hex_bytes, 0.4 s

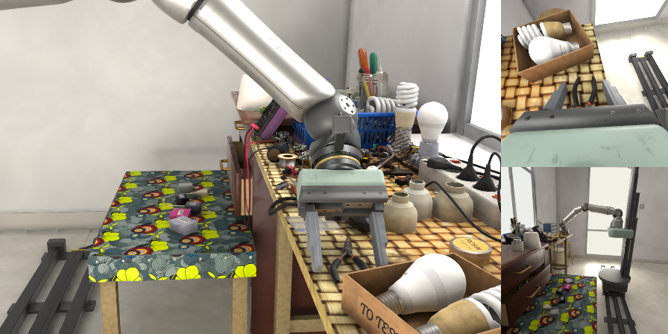R 125 288 591, 2 64 -77, -100 0 -3, 68. Base. Camera 1005, 0 28 96, 100 -1 0

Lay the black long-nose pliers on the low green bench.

8007FF801800800800A9A800800800
